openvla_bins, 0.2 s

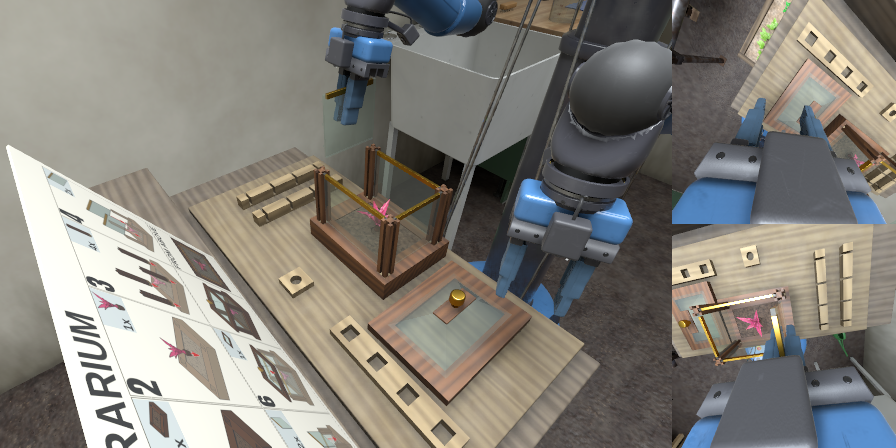R 17 -180 633, -17 83 53, -62 -51 59, 9. L 224 77 436, -7 85 52, -90 -28 34, 51. Base. Camera 540, -2 -75 -67

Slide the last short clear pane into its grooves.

129 133 130 127 129 130 0 128 128 128 128 128 128 139 128 128 128
